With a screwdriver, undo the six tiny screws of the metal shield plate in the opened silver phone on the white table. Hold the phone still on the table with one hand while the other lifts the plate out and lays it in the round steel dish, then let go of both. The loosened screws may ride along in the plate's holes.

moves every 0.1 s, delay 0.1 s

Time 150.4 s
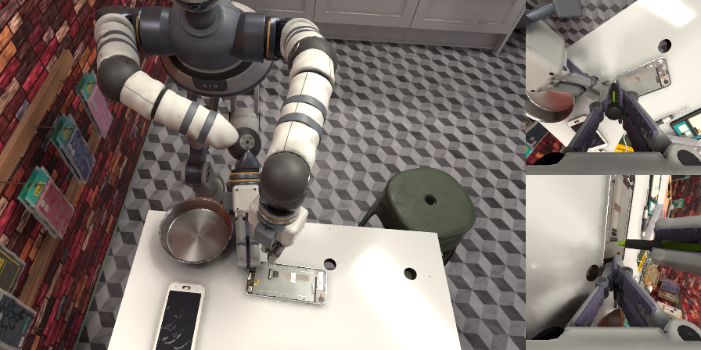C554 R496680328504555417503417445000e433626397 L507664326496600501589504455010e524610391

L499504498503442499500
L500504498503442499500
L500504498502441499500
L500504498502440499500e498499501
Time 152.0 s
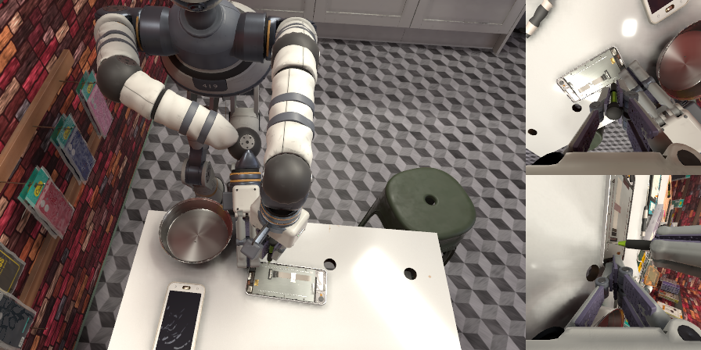C554 R496680328504555417503417445000e433626397 L507664326496600502420495559010e516609392

L499500500498554501500
L499500500498557501500
L499500500498558501500
L500500499498558501500
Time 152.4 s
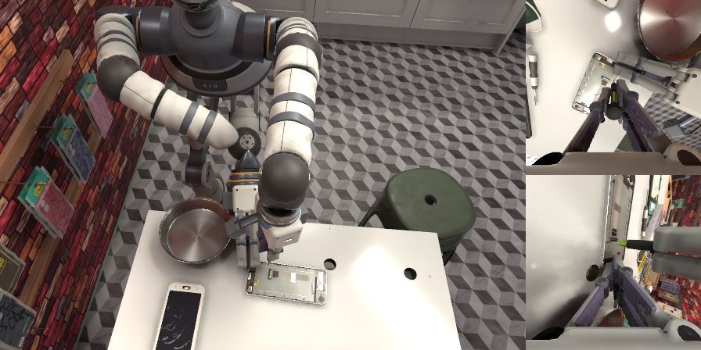C554 R496680328504555417503417445000e433626397 L506664326496600501476498597010e517608392

L500501499498558501500
L500501500498558501500
L500501500498558501500
L500500500498557501500e509502499
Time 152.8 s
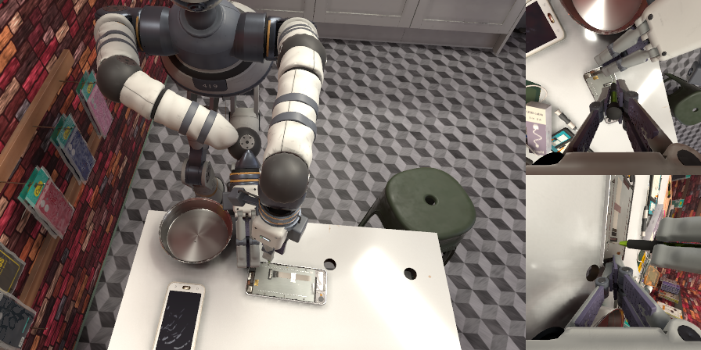C554 R496680328504555417504417445000e433626397 L506664326496600501555501583010e519609392

L500500500498558501500
L500500501498558501500
L500501501498558501500
L500501500497558501500
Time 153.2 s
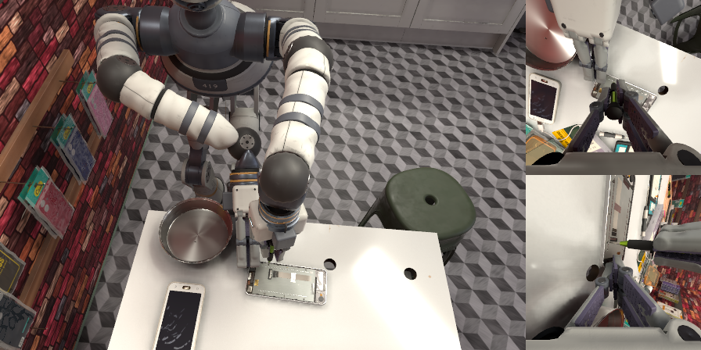C554 R496680328505555417504417445000e433626397 L506664326496600502598504517010e522609391

L500501500498558501500
L500500500498558501500
L500500500498558501500
L501500499497558501500
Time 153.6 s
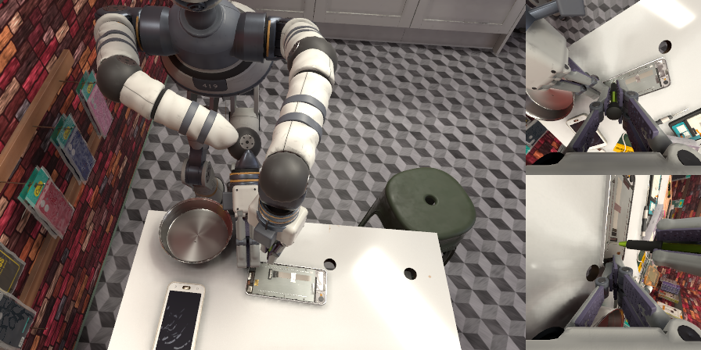C554 R496680328505555417504417445000e433626397 L506664326496600502580504440010e524610391

L501501499497558501500
L501501500498558501500
L500500500498557501500
L500500499497557501500
